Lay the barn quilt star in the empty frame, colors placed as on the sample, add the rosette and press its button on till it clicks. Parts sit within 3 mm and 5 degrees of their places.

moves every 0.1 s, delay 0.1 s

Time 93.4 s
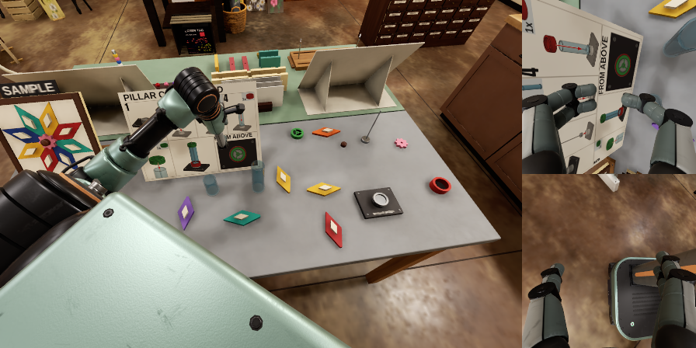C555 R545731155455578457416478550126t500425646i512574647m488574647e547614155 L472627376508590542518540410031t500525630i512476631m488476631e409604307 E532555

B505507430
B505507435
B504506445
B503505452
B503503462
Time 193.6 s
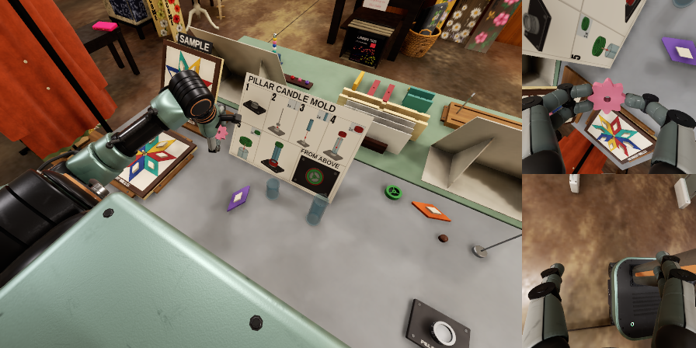C555 R545731155455578457416478550126t500425646i512574647m488574647e546614155 L468627374506590542491543410039t500528629i512472630m488473630e402599307 E532555

hold
L501498499
hold
hold
L497501506
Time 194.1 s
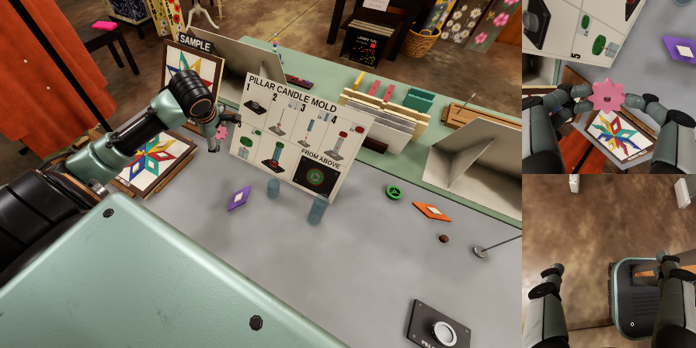C555 R545731155455578457416478550126t500425646i512574647m488574647e546614155 L468627374506590542491543410039t500528629i512472630m488473630e402599307 E532555

L493502515
L488503527500499500500
L485504537500498499500
L480507546501497500500
L476508552502497500500
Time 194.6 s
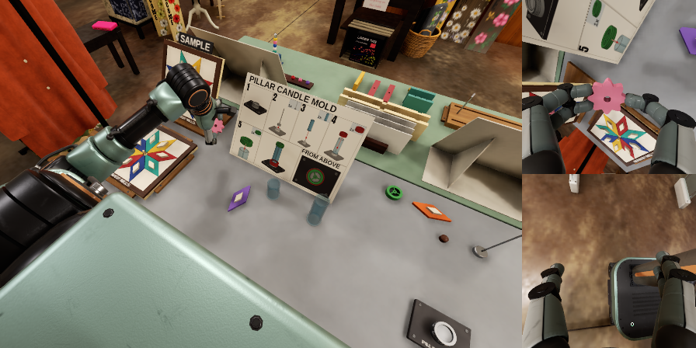C555 R545731155455578457416478550126t500425646i512574647m488574647e547614155 L463629386506591542493542410039t500528629i512472630m488473630e405598310 E532555

L472509554503496501500
L469510552504495502500
L463511548505494504500
L458511540505493504500
L450512527503492503500
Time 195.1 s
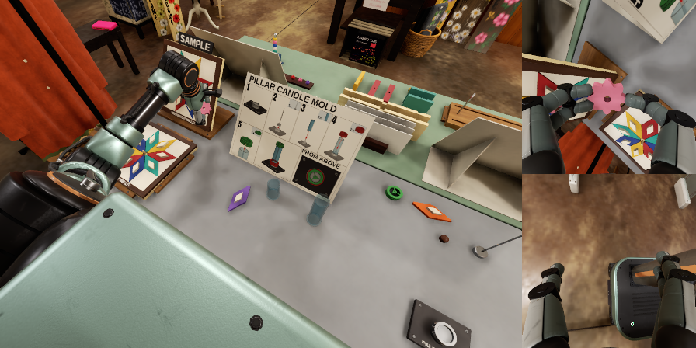C555 R545731155455578457416478550126t500425646i512574647m488574647e546614154 L447634413500589546499546411039t500528629i512472630m488473630e412598316 E532555

L444513512502492503500
L441513495501493503500
L442511482500493502500
L446509471495494501500
L449509465489494500500
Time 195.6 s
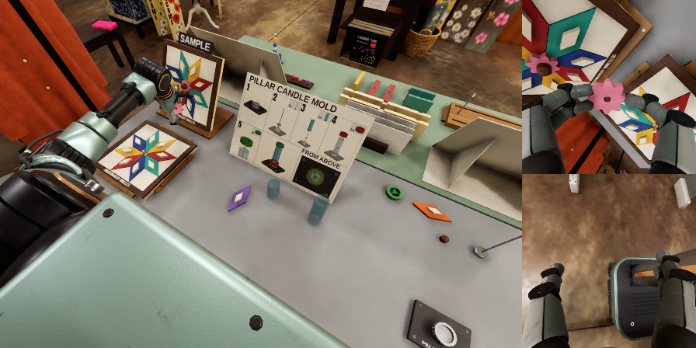C555 R545731155455578457416479550126t500425646i512574647m488574647e547614154 L418641414490588547509547412039t500528629i512472630m488473630e395584311 E532555

L451508462483495498500
L455509462480495496500
L462513467480496494500
L467520472481496493500
L478527480484497493500
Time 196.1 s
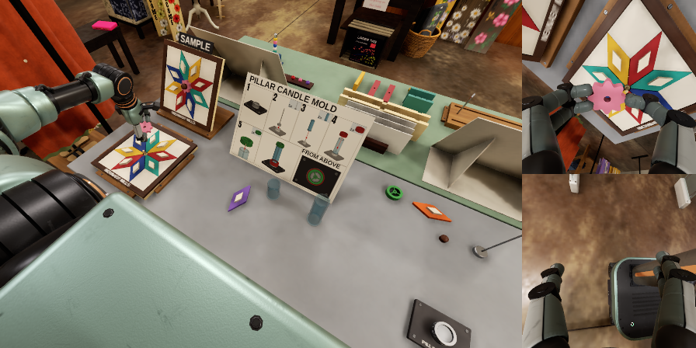C555 R545731155455578457416478550126t500425646i512574647m488574647e547614155 L395648395493598517518518403039t500528629i512472630m488473630e388569310 E532555

L488531488487497494500
L497531495491498497500
L502528498495499499500
L503519499498499500500
L501508499
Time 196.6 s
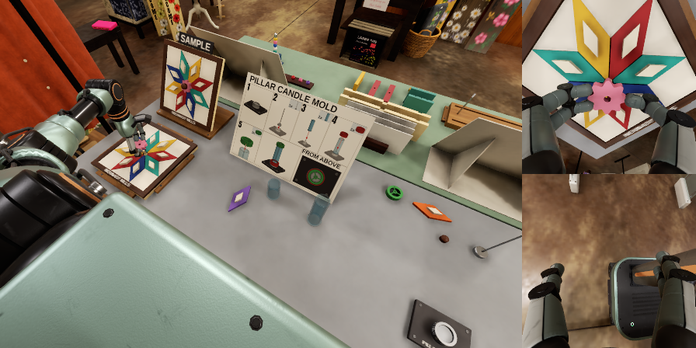C555 R545731155455578457416478550126t500425646i512574647m488574647e547614154 L391663390501600500523500403039t500528629i512472630m488473630e399587313 E532555

L500502499
hold
hold
hold
hold
hold
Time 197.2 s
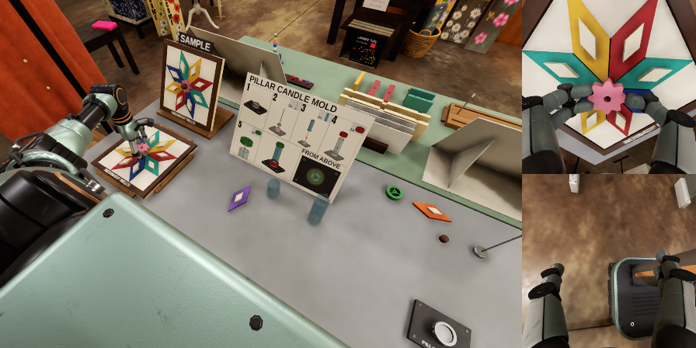C555 R545731155455578457416479550126t500425646i512574647m488574647e547614154 L391665391500600500524500403039t500528629i512472630m488473630e400588314 E532555

L500498499
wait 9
L501501499501501501500
L501502499
L500503498501501501500
L500503499
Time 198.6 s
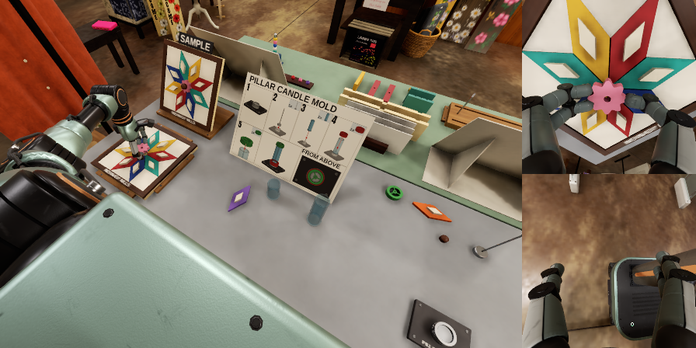C555 R545731155455578457416478550126t500425646i512574647m488574647e547614155 L391665391499600501523501403039t500528629i512472630m488473630e399588313 E532555

L501504499
L501505500
L500505499
L500505499
L501505499
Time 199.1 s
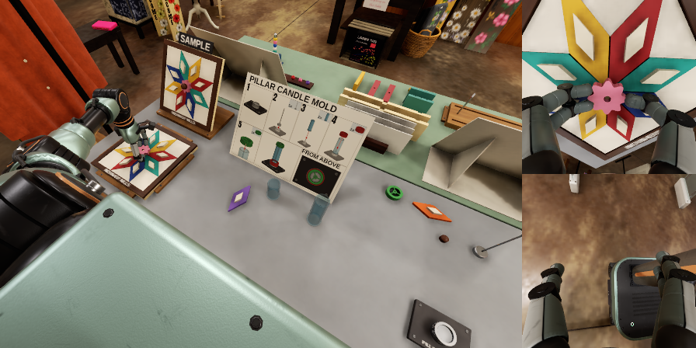C555 R545731155455578457416479550126t500425646i512574647m488574647e547614155 L390668390499600501522501403039t500528629i512472630m488473630e401590314 E532555

L501505499
L501503499
L500502500
hold
L501499499
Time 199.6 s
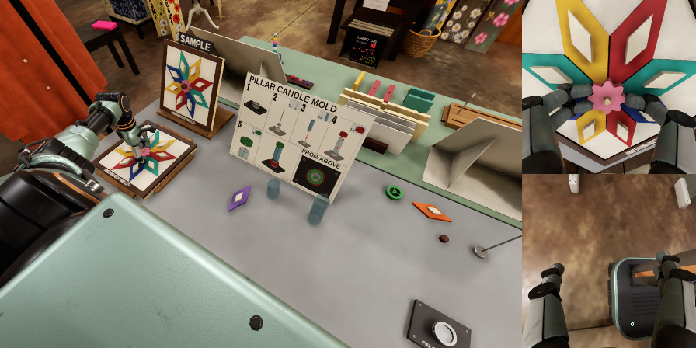C555 R545731155455578457416478550126t500425646i512574647m488574647e547614155 L390671391499600501522501403039t500528629i512472630m488473630e402591314 E532555

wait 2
Lt500495499i500505499m500504499
Lt500498500i500502500m500502500
Lt500501500i500499500m500499500
L500499499t500502500i500498500m500498500
Lt500503500i500497500m500497500
Lt500503500i500497501m500497500
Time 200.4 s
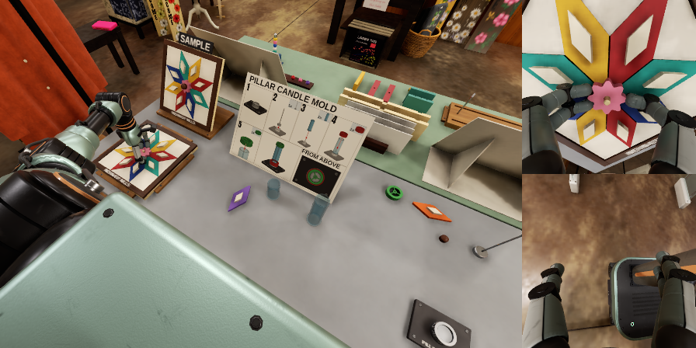C555 R545731155455578457416478550126t500425646i512574647m488574647e547614155 L390671391499600501522501403043t500530629i512470630m488471630e402591314 E532555

hold
Li500498501m500498500
Li500497501m500499500
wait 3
L501498500i500498502
L501495500i500498502
L501493499
L500489499t500500501i500501500
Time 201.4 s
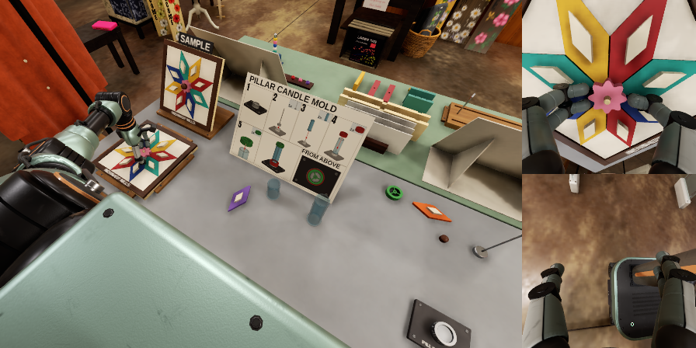C555 R545731155455578457416478550126t500425646i512574647m488574647e547614155 L391670391499600501522502403048t500533629i512466632m488468630e401590314 E532555

L500485499t500498500i500504498m500503500
L501482499t500496500i500505498m500505500
L501480499i500505499
L502471501502501500500t500494500i500505500m500505500
L504460504504503501500i500505500m500504500
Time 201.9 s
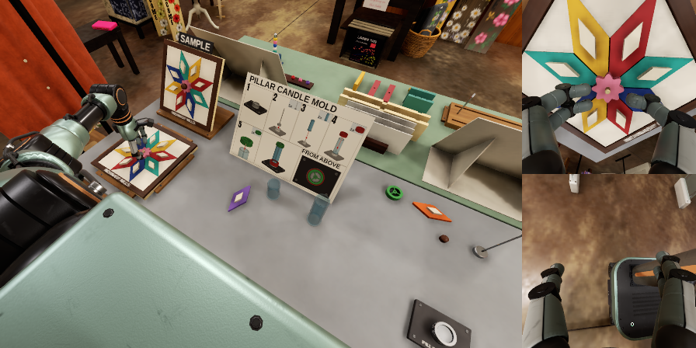C555 R545731155455578457416479550126t500425646i512574647m488574647e547614155 L391662391499600502522502403041t500529629i512471631m488472630e395584312 E532555

L511452510509506504500t500499500i500501500m500501500
L522450518513507505500t500497499i500503499m500503499
L534458526515508505500t500502500i500501500m500501500
L541469532515507503500t500498499i500504499m500503499
L543480536514507502500t500500501i500501500m500500501
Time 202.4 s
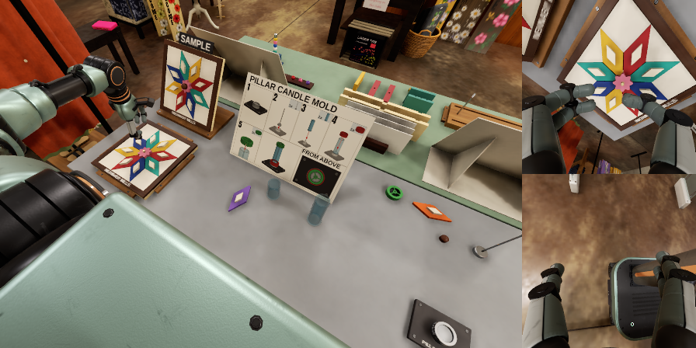C555 R545731155455578457416478550126t500425646i512574647m488574647e547614155 L400640400493597522510522403033t500526629i512475630m488476630e389569312 E532555

L542487535511506501500t500497499i500502499m500502499
L546491533508507500500t500500501i500500501m500499501
L552491530506508500500
L557491520505510501500i500499501
L560490507504511501500
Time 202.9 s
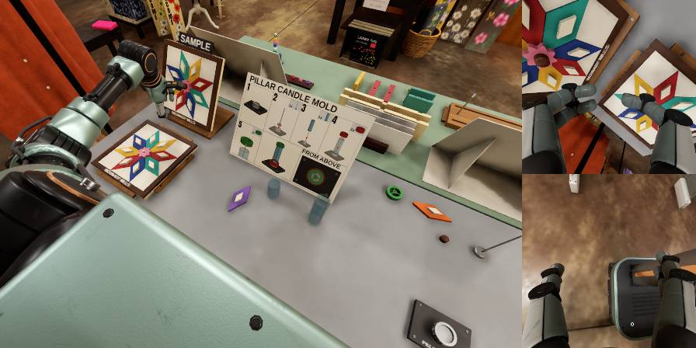C555 R546731155455578457416479550126t500425646i512574647m488574647e547614154 L425634417496593537498537407032t500525630i512476631m488476631e409591320 E532555

L556490489503511501500
L552490471503510500500
L542492458503509499500
L536492449502508499500
L531493445500507499500
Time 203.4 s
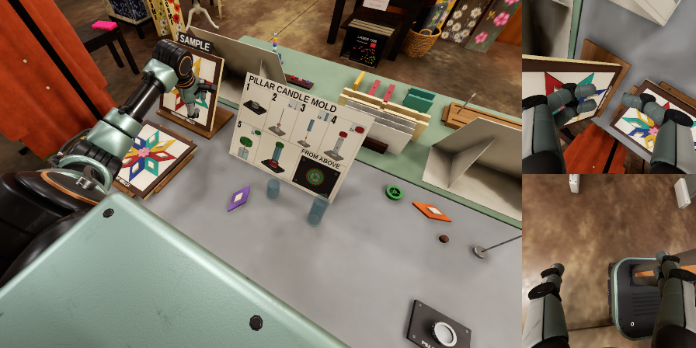C555 R545731155455578457416478550126t500425646i512574647m488574647e546614154 L451629407503590543481542411032t500525630i512476631m488476631e408596315 E532555

L529494442499506500500
L525495445499504500500
L521495451499503500500
L515496461499503501500
L510497473
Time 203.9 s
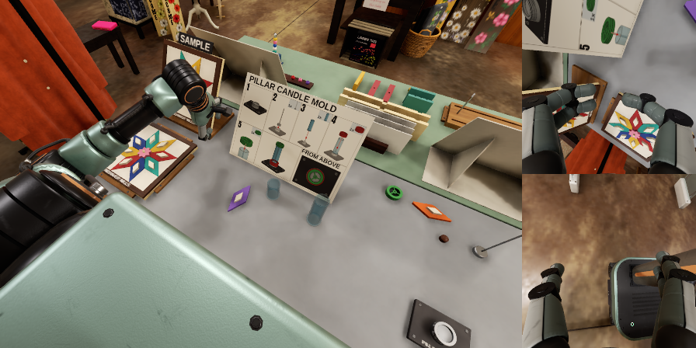C555 R545731155455578457416478550126t500425646i512574647m488574647e546614155 L464626381506590543474543414032t500525630i512476631m488476631e400594309 E532555

L506499484
L503499493
hold
hold
hold
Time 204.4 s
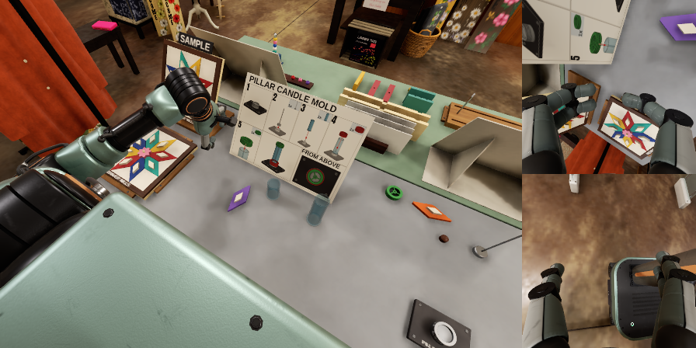C555 R545731155455578457416478550126t500425646i512574647m488574647e547614155 L466626375505591542472542414032t500525630i512476631m488476631e400595308 E532555

hold
L500500499
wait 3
B500497496
B501489485
L501499499 B503479470
B504468455
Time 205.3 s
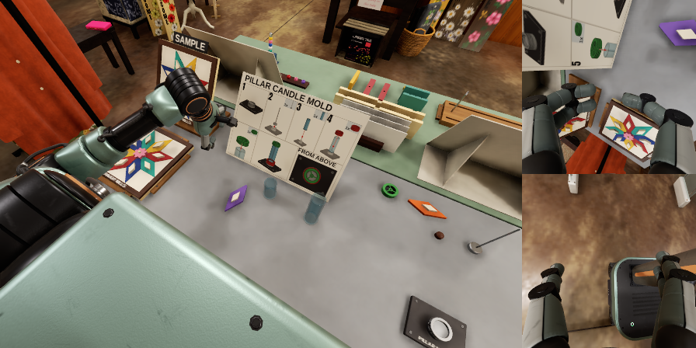C555 R547730155455578457416479550126t500425646i512574647m488574647e549614154 L467627375506591542473542413032t500525630i512476631m488476631e402595307 E532555

B504458442
B504451432
B504447426
B504446425
B504446424
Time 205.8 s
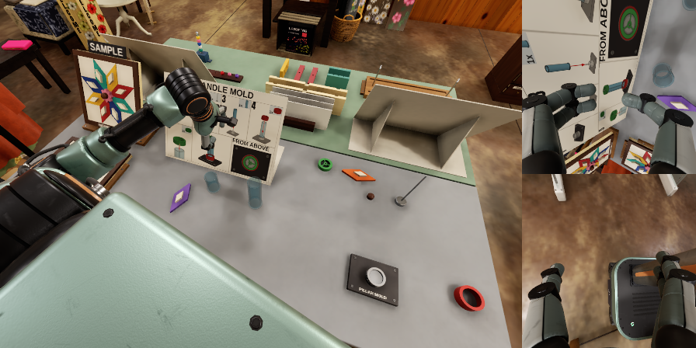C555 R545731155455578457416478550126t500425646i512574647m488574647e546614154 L466626375505591542472542413032t500525630i512476631m488476631e399595307 E532555

B504449427
B504455435
B504462446
B503470458
L497500500 B502481474
